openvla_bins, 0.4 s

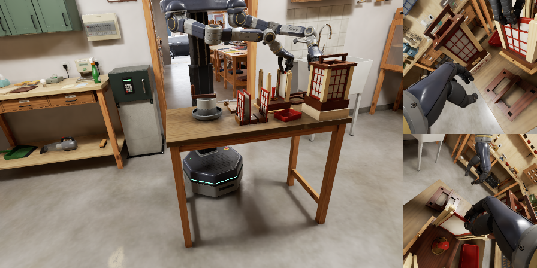R 497 -374 1336, 11 89 43, 98 -18 12, 1, tips 15 38 124, 23 54 125, 6 53 125, -10 43 56, -22 42 51. L 695 -408 1420, 8 90 44, 2 -44 90, 33, tips 14 -22 124, 24 -71 126, 6 -71 126, -10 -40 66, -21 -39 59. Base. Camera 1303, -8 -90 -43

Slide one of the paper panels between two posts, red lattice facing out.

128 123 126 128 128 128 19 126 114 133 129 137 131 129 137 131 128 128 128 128 128 128 128 128 128 128 128 128 88 128 128 128 128 128 128 128 128 128 128 128 128 128 128 128 128 128 128
